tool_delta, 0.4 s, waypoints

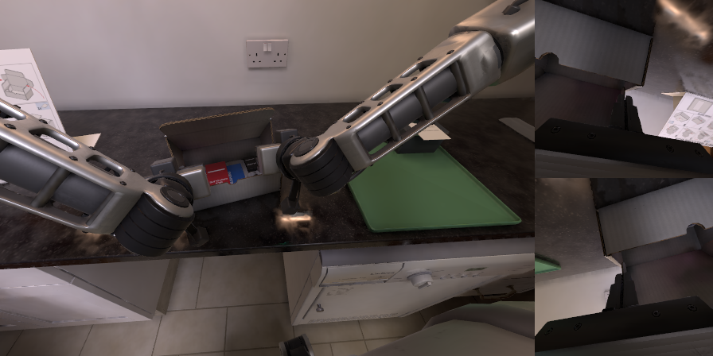R 13 278 358, -26 51 82, -96 -2 -29, 2. L -181 288 294, -29 47 84, -94 2 -34, 2. Base. Head -15 46. Camera 390, 0 72 70, 100 0 0

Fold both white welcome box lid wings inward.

R496488476499518494522 L500501500501500504501 E501500
